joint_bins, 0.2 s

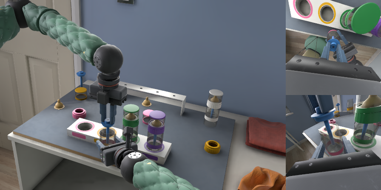R joints 86 56 -107 135 -16 -7 -89, 573 -1 74, 27 94 -22, 96 -27 0, 54. L joints 109 32 -98 124 -76 83 -66, 572 -2 169, 0 0 -100, 41 -91 0, 21. Torso joints 489. Base. Camera 64 -633 675, 65 61 -45, 71 -70 6

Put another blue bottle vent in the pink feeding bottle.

128 128 128 128 128 128 128 115 127 128 127 128 127 127 128 41 128 128 128 128
